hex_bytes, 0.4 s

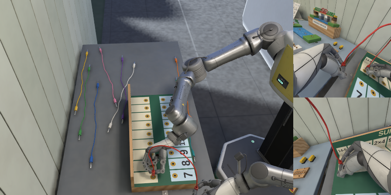R 28 979 552, -13 62 -77, -98 2 19, 1, tips 18 38 122, 20 62 124, 7 48 68, -11 46 61. L 182 922 457, -62 64 45, 59 0 81, 1, tips 18 -40 122, 18 -65 124, 7 -48 70, -11 -45 62. Base. Camera 1056, 0 71 71, 100 0 0

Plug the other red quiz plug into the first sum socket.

7D27EC824800800800FF48008487E08037B87DE8008008008008008008027FB7FF800800800FFF800800800800800800800800800800800800800800800
